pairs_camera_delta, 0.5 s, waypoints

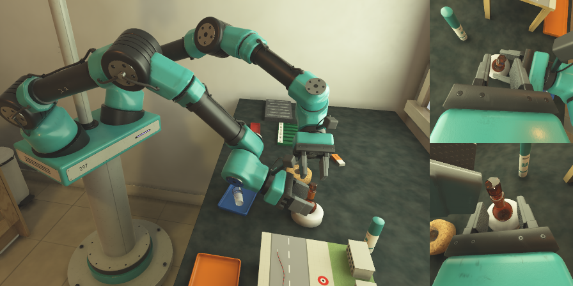R 237 148 751, 91 42 -7, -29 48 -83, 55. L 250 77 732, -10 91 -40, -99 -6 10, 38. Camera 565, 1 -86 -51

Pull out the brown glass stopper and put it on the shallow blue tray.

R: position x=+8 y=+3 z=-1 rotation rx=+0.0 ry=+0.0 rz=-0.1 grip=-22 | L: position x=-4 y=+21 z=-12 rotation rx=-0.1 ry=+0.0 rz=-0.1 grip=-8
